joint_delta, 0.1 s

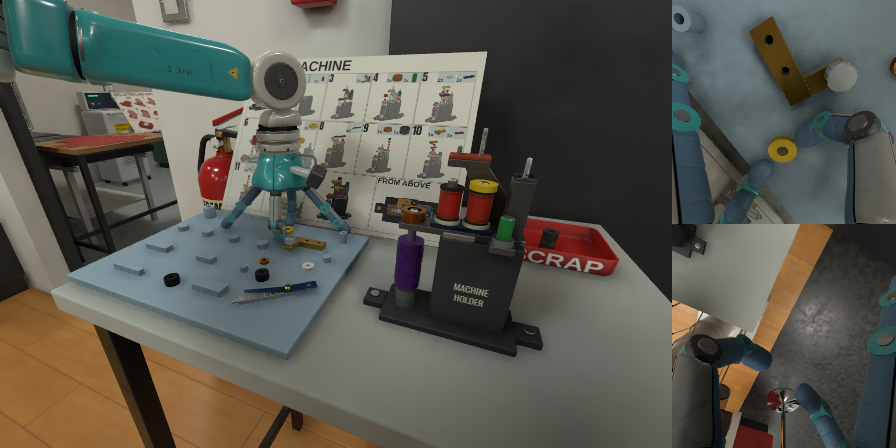R joints 112 71 -91 112 -64 85 -10, 403 -240 245, 0 -1 -100, -34 -94 1, 30, tips 0 -21 111, 94 0 111, 0 22 111, -93 0 111. L joints 69 50 -72 80 -96 81 -121, 531 268 9, -1 -1 -100, -96 -28 1, 27, tips 0 20 111, 94 0 111, 0 -20 111, -96 0 109. Torso joints 469. Base. Head 22 24. Camera 162 35 216, 85 34 -41, 37 -93 0

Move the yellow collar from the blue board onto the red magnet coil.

R500500500500500500500499t500500500i503500497m500500500r497500497 L500500500500500500500494t500496500i503500497m500504500r501500501 B500500500
